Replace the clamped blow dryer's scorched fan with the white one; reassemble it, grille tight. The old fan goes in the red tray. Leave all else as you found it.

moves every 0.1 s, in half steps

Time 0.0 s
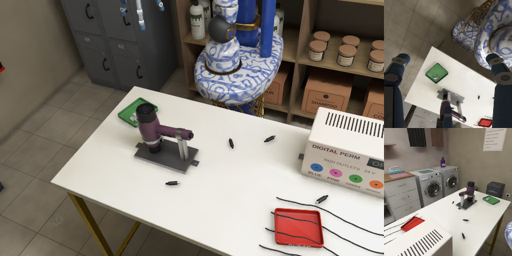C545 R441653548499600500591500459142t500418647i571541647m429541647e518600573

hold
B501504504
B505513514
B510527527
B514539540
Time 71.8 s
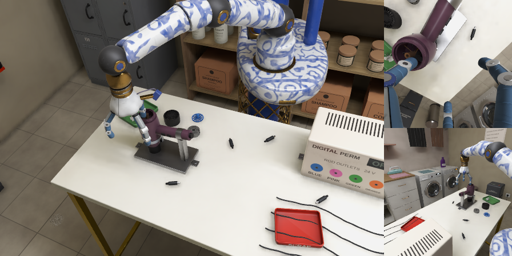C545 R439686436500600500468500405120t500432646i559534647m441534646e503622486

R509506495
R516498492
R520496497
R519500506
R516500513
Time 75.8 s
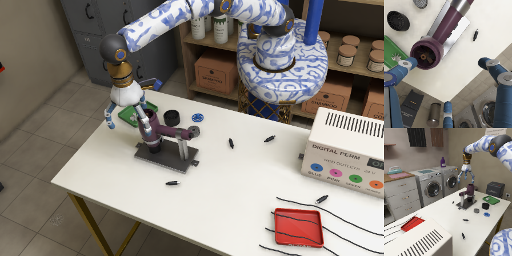C545 R440681442499600500468500405120t500432647i559534647m441534646e505616489

hold
hold
R494504483
R488510468
R491520476
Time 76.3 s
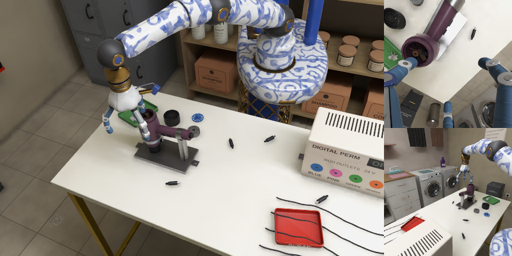C545 R438682437500600500468500405120t500432647i559534647m441534646e503621487

R497524493
R502518499
R501514497
R506508493
R514502491
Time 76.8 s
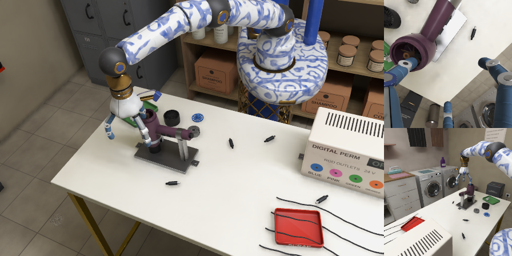C545 R439687436500600500468500405120t500432647i559534647m441534646e503622486

R521498492
R521498499
R518498508
R516498515
R510498520
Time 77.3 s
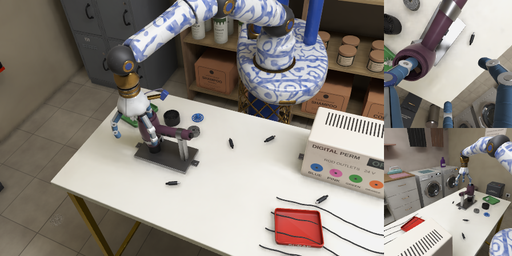C545 R444686437499600500468500405120t500432647i559534647m441534646e507616487

R502498523
R492498520
R485500516
R480500510
R477500502
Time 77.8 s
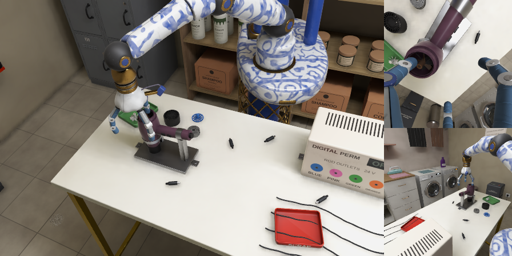C545 R441686441500600500467500405120t500431647i559534647m441534646e506614489

R479500491
R484500485
R492500479t500501500
R501500478
R509500479t500502500
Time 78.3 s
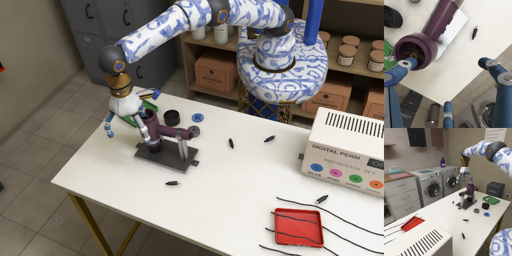C545 R438686437500600500468500405120t500431647i559534647m441534646e503622487

R515500482
R522498485
R527498492
R525498505t500499500
R521498518
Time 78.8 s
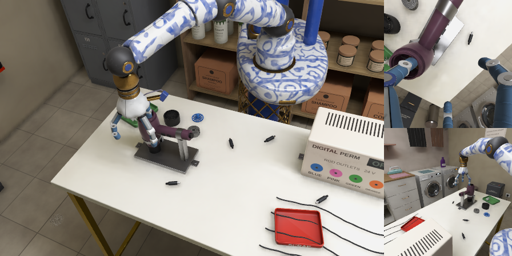C545 R444686436499600500468500405120t500432646i559534647m441534646e507617486

R514500527
R503500531
R490500531
R480498527
R471500515t500495499
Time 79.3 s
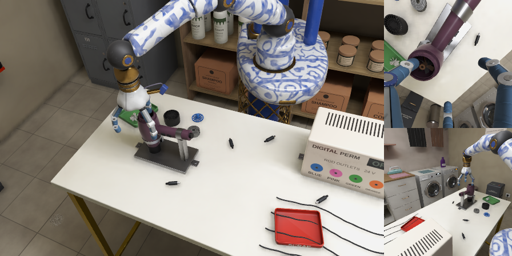C545 R442686443500600500468500405118t500434647i559534647m441534646e508612490

R469500503
R471500490t500495499
R476500481
R484500474
R495500470
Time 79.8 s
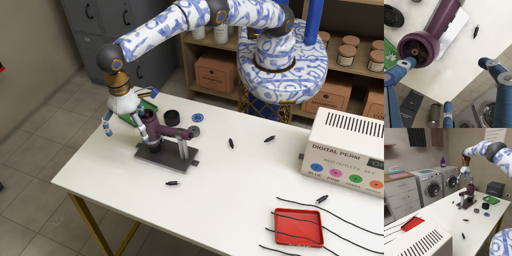C545 R437686438500600500467500405121t500430646i559534647m441534646e502622487

R506496476t500501501
R512490485t500502501
R511480494
R505476502t500502500
R505480524
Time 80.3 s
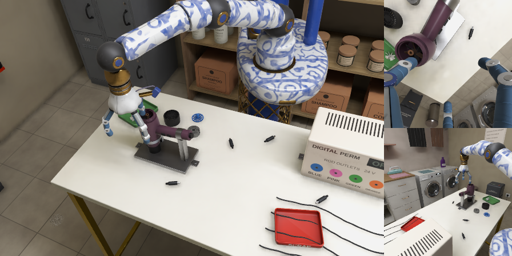C545 R439682436500600500468500405120t500432647i559534647m441534646e503623486

R506490540
R506494532
R502498512
hold
hold
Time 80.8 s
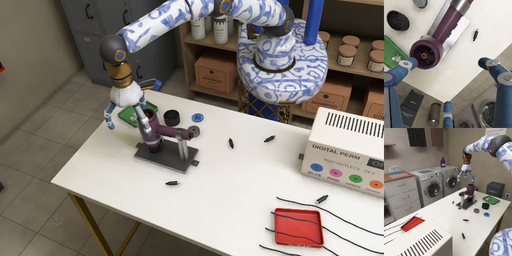C545 R440681441500600500468500405120t500432647i559534647m441534646e505616489

R496504495
R491510488
R494520489
R499526496
R500522500
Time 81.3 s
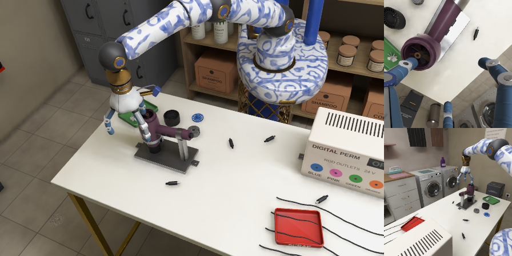C545 R439685440500600500468500405120t500432647i559534647m441534646e504619488

R499514498
R501504491
R503498486
R507498485
R512502485
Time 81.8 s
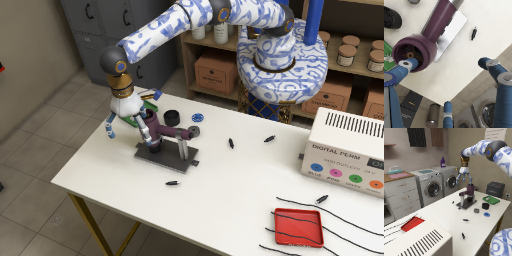C545 R439686437499600500468500405120t500432647i559534647m441534646e504621487

R515502490
R522500496
R526500501
R527500505t500498500
R524502508
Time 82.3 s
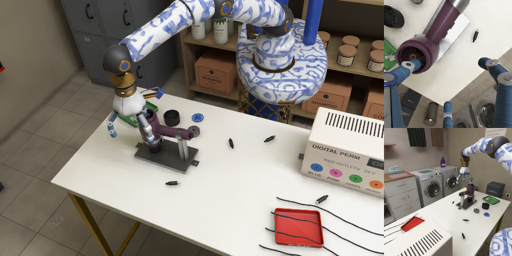C545 R441686438498600501471500404116t500438647i559534647m441534646e506617487

R521502511t500493499
R516504513t500490499
R509504512t500486498
R501504508t500482498
R496502506t500480497
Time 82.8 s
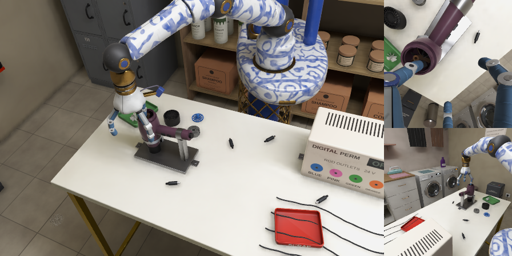C545 R441686440499600501471500404113t500442647i559534647m441534646e506616488

R492502501t500479497
R492502495t500479496
R495500487t500490498
R498500484t500502500
R503498484t500509502
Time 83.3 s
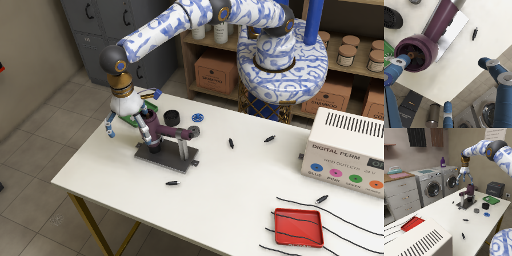C545 R439686437500600500468500405126t500422644i559534647m441534646e504620487

R510500486t500511502
R517500487t500510502
R522500490t500511502
R526500497t500512502
R527502503t500513503
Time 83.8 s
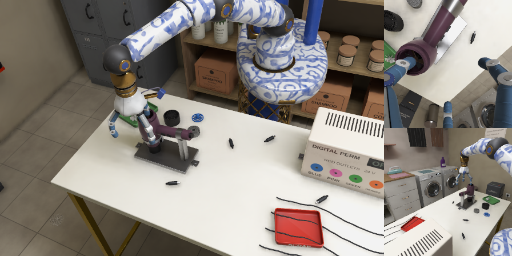C545 R443685437500600501469501405121t500431646i559534647m441534646e506618486

R516506513t500510502
R502504523
R493502528
R491500527t500499500
R481498518t500497500
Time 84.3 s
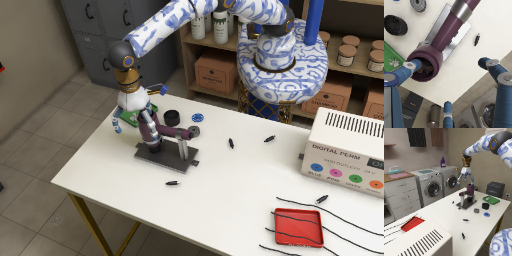C545 R443686442500600500468500405116t500438647i559534647m441534646e508612490

R470498505t500496500
R469500490t500496500
R476502481t500496499
R484502474
R493500470t500498499
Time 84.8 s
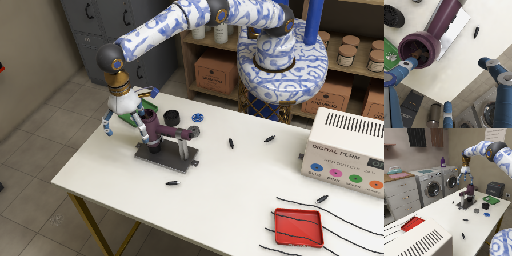C545 R437686438500600500467500405120t500431646i559534647m441534646e502622487

R506500470t500499500
R518500474
R528500483
R532498494t500502500
R531498510
